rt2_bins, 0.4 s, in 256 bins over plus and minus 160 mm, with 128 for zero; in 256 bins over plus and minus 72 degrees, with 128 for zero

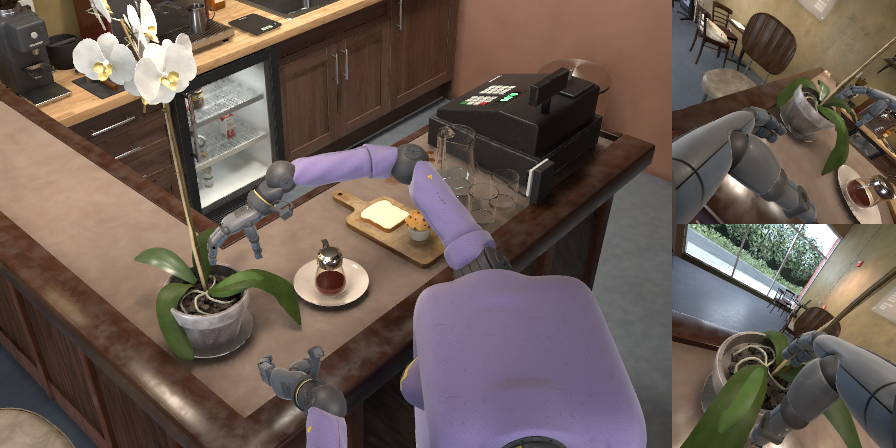R 570 -365 186, 12 20 -97, 94 28 17, 83, tips 17 -11 104, 26 92 107, 7 92 107. L 435 -91 143, -18 -93 -33, -95 9 29, 83, tips 17 11 104, 26 -92 106, 7 -92 106. Camera 334 962 1237, 1 -81 -59, -100 1 -2

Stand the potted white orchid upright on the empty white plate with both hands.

0 151 172 125 105 128 145 0 128 128 128 128 128 128 128 128 128 128 128 128 128 128 128 0 128 128 128 128 128 128 128 128 128
